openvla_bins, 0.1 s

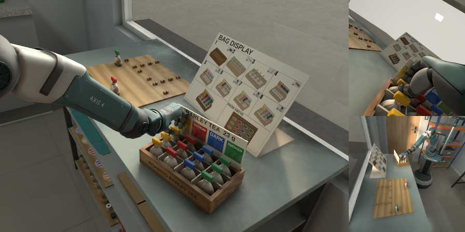R 0 35 896, 18 52 84, 64 -71 30, 14, tips 15 32 124, 21 61 125, 4 61 125. Base. Camera 642, 5 -82 -57

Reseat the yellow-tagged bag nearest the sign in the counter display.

128 129 128 128 128 128 38 128 128 128 128 128 128 128 128 128 128 128 128
